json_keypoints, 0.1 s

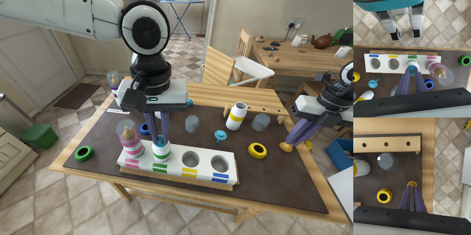R 426 -400 913, 0 0 -100, -33 -94 0, 10. L 374 45 1002, 0 0 -100, -2 100 0, 17. Base. Head 0 46. Camera 151 0 1309, 70 0 -72, 0 -100 0
{"right": {"points": [426.2, -400.2, 1032.7, 431.0, -386.4, 912.7, 421.1, -414.4, 912.7]}, "left": {"points": [373.8, 44.3, 1121.6, 373.8, 62.9, 1001.7, 374.4, 26.1, 1001.6]}, "base": [0.0, 0.0, 0.000], "head": [0.002, 0.798]}

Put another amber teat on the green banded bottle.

{"right": {"points": [426.2, -400.3, 1032.6, 429.4, -390.9, 912.6, 422.8, -409.8, 912.6]}, "left": {"points": [373.7, 44.3, 1120.6, 373.6, 69.4, 1000.7, 374.4, 19.7, 1000.6]}, "base": [0.1, 0.0, 0.000]}
